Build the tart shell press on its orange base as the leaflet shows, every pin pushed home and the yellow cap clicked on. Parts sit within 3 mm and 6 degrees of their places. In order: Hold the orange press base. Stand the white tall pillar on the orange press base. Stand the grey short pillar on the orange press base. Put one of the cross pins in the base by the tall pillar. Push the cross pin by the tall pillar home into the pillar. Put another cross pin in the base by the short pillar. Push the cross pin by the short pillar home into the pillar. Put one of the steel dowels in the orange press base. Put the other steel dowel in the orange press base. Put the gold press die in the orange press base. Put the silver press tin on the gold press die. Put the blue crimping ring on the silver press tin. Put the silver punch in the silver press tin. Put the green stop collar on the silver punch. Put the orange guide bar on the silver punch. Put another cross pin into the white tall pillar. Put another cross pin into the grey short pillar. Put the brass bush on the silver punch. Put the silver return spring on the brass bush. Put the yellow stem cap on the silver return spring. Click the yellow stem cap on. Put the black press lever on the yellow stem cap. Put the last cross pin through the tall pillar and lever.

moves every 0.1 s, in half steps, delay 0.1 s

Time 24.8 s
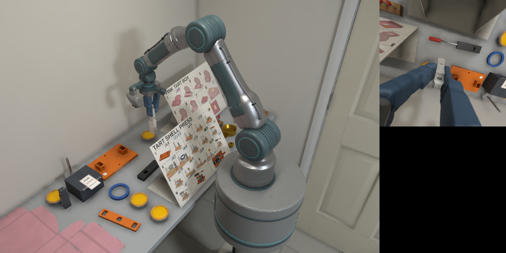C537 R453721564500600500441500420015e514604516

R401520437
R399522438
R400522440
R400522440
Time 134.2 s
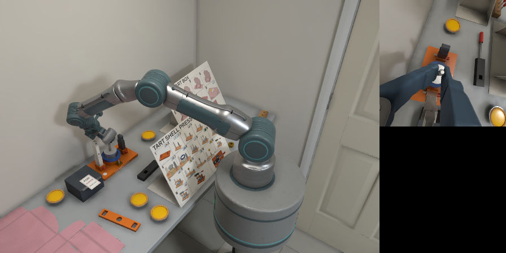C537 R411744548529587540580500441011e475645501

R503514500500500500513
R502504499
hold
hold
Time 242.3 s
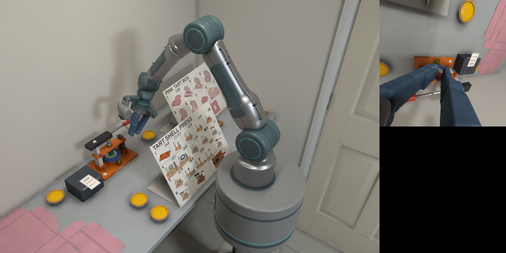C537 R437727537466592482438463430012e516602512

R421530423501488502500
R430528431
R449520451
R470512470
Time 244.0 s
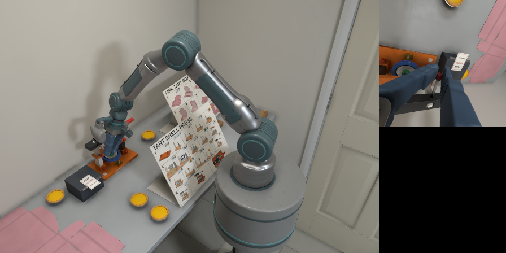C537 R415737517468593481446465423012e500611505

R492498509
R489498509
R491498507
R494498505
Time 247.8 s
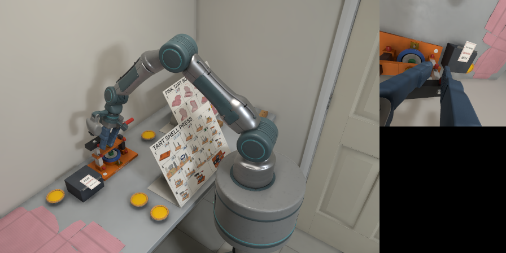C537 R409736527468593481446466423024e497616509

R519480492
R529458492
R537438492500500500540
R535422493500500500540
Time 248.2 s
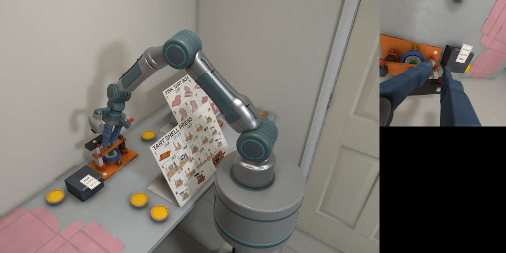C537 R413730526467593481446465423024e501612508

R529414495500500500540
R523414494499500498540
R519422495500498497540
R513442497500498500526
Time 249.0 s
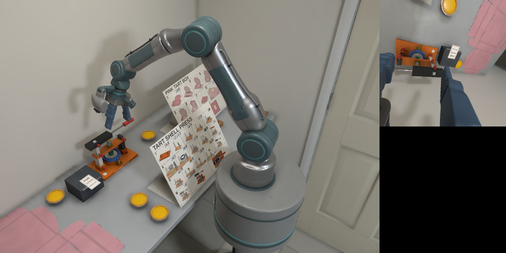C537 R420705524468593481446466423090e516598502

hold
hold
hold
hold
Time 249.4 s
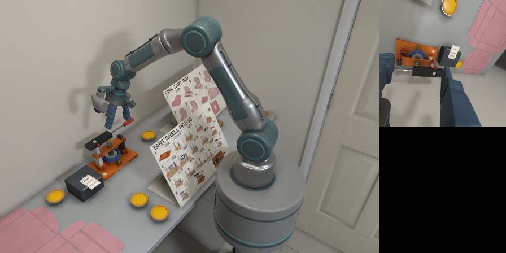C537 R420705524468593481446466423090e516598502

hold
hold
hold
hold
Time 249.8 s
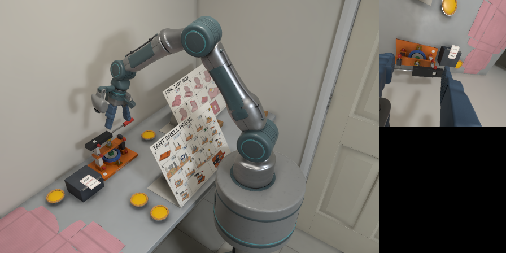C537 R420705524468593481446466423090e516598502

done
